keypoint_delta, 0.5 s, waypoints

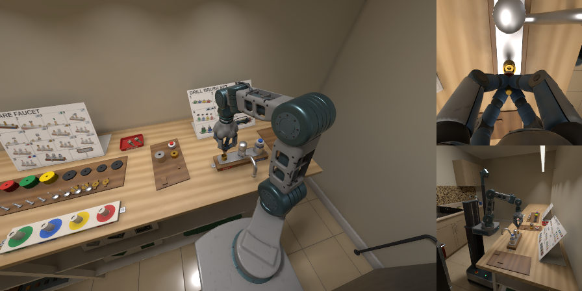R 33 541 499, 0 100 0, -47 0 -88, 4, tips 0 -13 157, 12 0 157, 0 11 157, -12 0 157. Base. Head -16 47. Camera 684, 0 73 68, 100 0 0

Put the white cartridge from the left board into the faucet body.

R499512499499500496503500504t500510495i487500493m500483490r513500493 E501500
